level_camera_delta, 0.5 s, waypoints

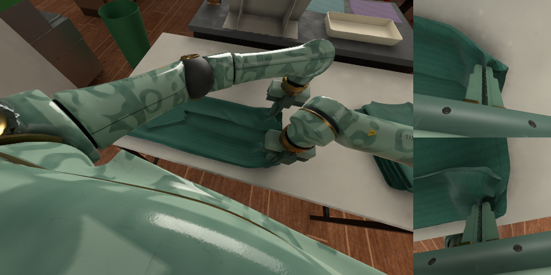R 207 425 136, 0 100 -1, 96 0 -28, 3. L 254 425 315, 0 100 -1, 96 -1 -28, 4. Base. Head 24 64. Camera 489, 0 90 44, 100 0 0

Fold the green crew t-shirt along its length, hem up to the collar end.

R492487501500500499499 L493486504500500500497 B500500500
